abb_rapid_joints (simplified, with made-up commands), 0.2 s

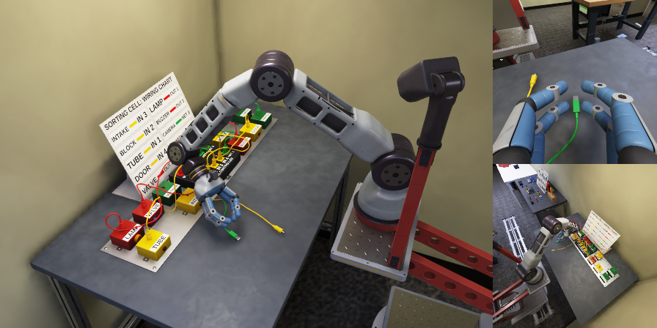R joints -16 49 91 31 90 -66, 702 253 70, -77 32 -55, 38 92 0, 19, tips 19 -18 147, 18 18 147, -18 17 147, -18 -17 147. Torso joints 345. Base. Camera 270 1028 930, 35 -72 -60, -91 -42 -2
MoveAbsJ [-16.3,49.3,91.2,31.5,89.7,-66.4], v10, fine, tool0;
g_MoveTo 19.3;
Set_thumb [18.7,-17.7,146.9];
Set_index [18.4,17.6,146.6];
Set_middle [-18.4,17.4,146.8];
Set_ring [-18.4,-17.1,146.7];
Set_torso [345.1];
Set_base [0.0,0.0,0.0];

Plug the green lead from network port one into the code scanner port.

MoveAbsJ [-16.3,50.3,91.2,31.7,88.7,-67.0], v60, fine, tool0;
g_MoveTo 19.4;
Set_thumb [18.7,-17.9,147.0];
Set_index [18.4,17.9,146.7];
Set_middle [-18.4,17.7,146.9];
Set_ring [-18.4,-17.4,146.8];
Set_base [0.0,0.1,0.0];
